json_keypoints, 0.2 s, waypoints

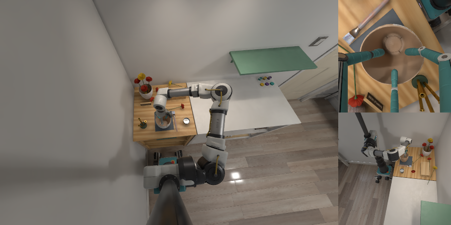R 431 22 934, 0 0 -100, -43 90 0, 50, tips 0 -31 199, 27 16 200, -27 16 200. Base. Camera 71 -9 1853, 42 -3 -91, -8 -100 0
{"arm": {"points": [430.8, 22.7, 1053.9, 445.8, -9.5, 934.0, 415.7, 53.8, 933.8], "thumb": [0.0, -31.1, 199.2], "index": [27.5, 15.6, 199.7], "middle": [-27.5, 15.7, 199.6]}, "base": [0.0, 0.0, 0.000]}

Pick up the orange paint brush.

{"arm": {"points": [431.0, 22.7, 1064.0, 445.7, -9.3, 944.1, 416.0, 53.8, 943.9], "thumb": [0.0, -31.0, 199.1], "index": [26.8, 15.3, 199.2], "middle": [-26.8, 15.4, 199.2]}, "base": [0.1, -0.1, 0.000]}
